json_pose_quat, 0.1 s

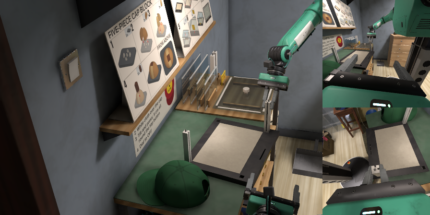R 372 -193 944, 11 65 -75, 99 -17 0, 20. L 300 329 1014, 0 -100 -5, -99 1 -16, 110. Base. Camera 250 1222 1810, 32 -79 -52, -94 -32 -9
{"right": {"position": [0.372, -0.193, 0.944], "rotation": [0.230, -0.716, -0.602, -0.270], "gripper": 0.020}, "left": {"position": [0.300, 0.329, 1.014], "rotation": [0.447, 0.472, -0.551, 0.523], "gripper": 0.110}, "base": [0.000, 0.000, 0.000]}

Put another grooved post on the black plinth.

{"right": {"rotation": [0.229, -0.716, -0.602, -0.270], "gripper": 0.034}}
